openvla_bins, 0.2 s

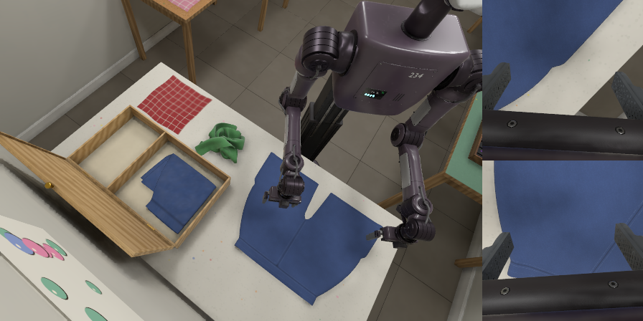R 153 171 1093, -9 42 90, 99 14 3, 110. L 565 313 1064, -9 42 90, 99 14 3, 110. Base. Camera 1208, 9 -42 -90

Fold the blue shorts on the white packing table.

128 128 128 128 128 128 255 128 128 128 128 128 128 255 149 157 132
